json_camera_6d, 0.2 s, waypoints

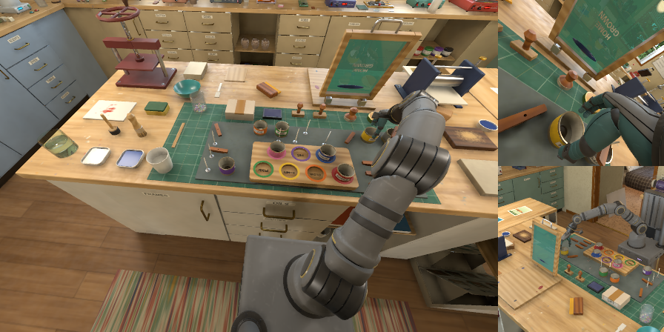R 494 -144 722, 0 58 81, 35 -76 54, 62, tips 13 2 105, 17 76 105, 3 76 105. Base. Head 6 54. Camera 572, 0 -58 -81
{"arm": {"position": [0.494, -0.144, 0.722], "rotation": [-0.935, -0.287, 0.206, 0.353, -0.762, 0.543], "gripper": 0.062, "thumb": [0.013, 0.002, 0.105], "index": [0.017, 0.076, 0.105], "middle": [0.003, 0.076, 0.105]}, "base": [0.000, 0.000, 0.000], "head": [0.102, 0.950]}

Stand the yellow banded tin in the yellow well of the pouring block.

{"arm": {"position": [0.494, -0.133, 0.738], "rotation": [-0.935, -0.287, 0.207, 0.354, -0.762, 0.543], "gripper": 0.053, "thumb": [0.013, 0.007, 0.105], "index": [0.017, 0.071, 0.105], "middle": [0.003, 0.071, 0.105]}, "base": [0.000, 0.000, 0.000], "head": [0.101, 0.950]}
